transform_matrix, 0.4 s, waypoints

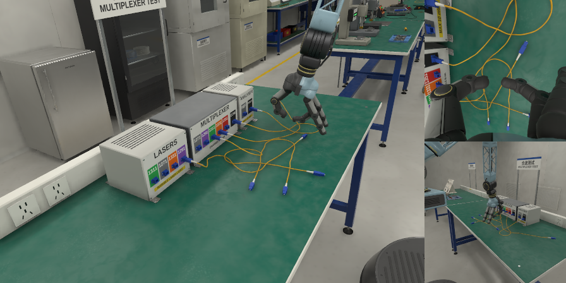R 626 -101 100, 27 -6 -96, -96 8 -27, 23, tips 0 -24 158, 30 125 157, 0 22 160, -30 125 157. Camera 516 1005 585, 31 -83 -46, -95 -32 -7
matrix: -0.092 -0.959 0.268 0.626 -0.995 0.080 -0.055 -0.101 0.032 -0.272 -0.962 0.100; gripper: 0.023; thumb: 0.000 -0.024 0.158; index: 0.030 0.125 0.157; middle: 0.000 0.022 0.160; ring: -0.030 0.125 0.157

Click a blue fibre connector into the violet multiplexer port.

matrix: -0.388 -0.921 -0.009 0.584 -0.920 0.388 -0.062 -0.129 0.061 -0.016 -0.998 0.063; gripper: 0.022; thumb: 0.000 -0.025 0.157; ring: -0.030 0.126 0.156
